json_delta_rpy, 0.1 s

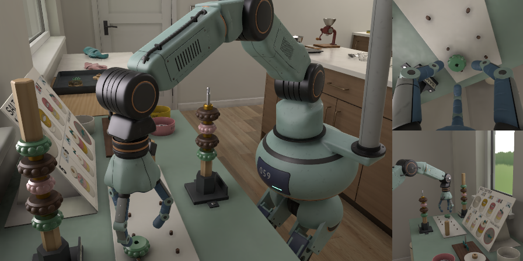R 589 196 71, 0 0 -100, -26 96 0, 61, tips 0 -39 147, 34 19 146, -34 19 146. Camera 765 679 460, -49 -79 -37, -85 53 1

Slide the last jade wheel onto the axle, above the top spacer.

{"arm": {"position": {"x": 0.1, "y": 0.0, "z": -1.1}}}
